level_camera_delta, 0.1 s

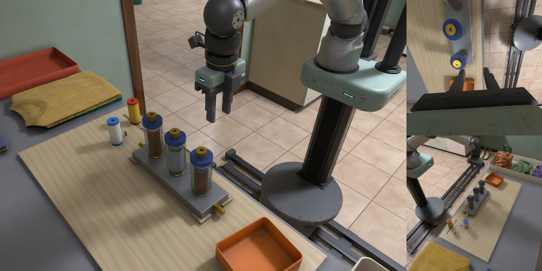R 42 422 611, 0 100 0, 71 0 70, 42. Base. Camera 688, 1 63 78, 100 -1 0

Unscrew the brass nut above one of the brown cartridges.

R480523479499515501500
